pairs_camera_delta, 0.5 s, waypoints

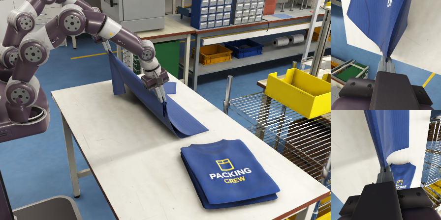R -15 -49 1323, 25 75 61, 84 -48 25, 4. L -313 -324 1796, 26 75 60, -84 49 -25, 5. Base. Camera 1637, 2 -87 -49

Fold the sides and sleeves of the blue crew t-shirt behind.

R: position x=+17 y=-31 z=-7 rotation rx=+1.6 ry=+1.4 rz=-2.3 grip=-3 | L: position x=+17 y=-32 z=-7 rotation rx=+1.5 ry=+1.3 rz=-2.3 grip=-5 | base forward=+0 left=+0 turn_left=+0.0
